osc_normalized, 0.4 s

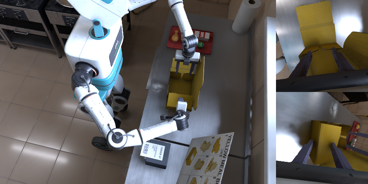R 516 -108 936, -6 70 -71, -6 71 70, 61. L 502 114 938, 1 -5 -100, 100 5 1, 68. Base. Camera 474 -759 2185, -14 47 -87, 97 25 -2

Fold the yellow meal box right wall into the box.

[-0.011, 0.140, -0.012, -0.488, -0.025, -0.002, 0.14, 0.000, 0.000, 0.000, 0.000, 0.000, 0.000, -0.06, 0.000, 0.000, 0.000]
